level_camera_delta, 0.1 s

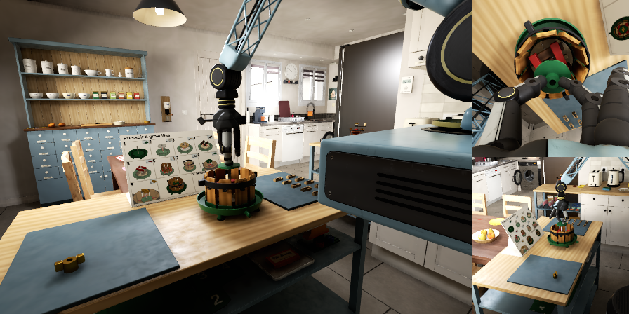R -29 171 835, 1 100 1, 4 -1 100, 20, tips 0 -19 175, 30 116 164, 0 25 178, -30 105 172. Camera 360, 0 19 98, 100 2 0

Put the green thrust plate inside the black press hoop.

R500513500500500500486t500530485i500504496m500453475r500505496
